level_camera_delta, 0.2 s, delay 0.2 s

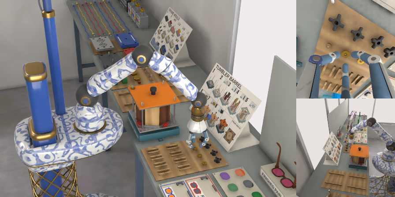R 231 1307 1680, 0 100 0, 25 0 -97, 34, tips 0 -25 146, 22 13 146, -22 12 147. Base. Camera 1349, 0 53 85, 100 0 0

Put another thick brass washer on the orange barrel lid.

R500504500500500500501t500501500i500500500m500500500 B500500500
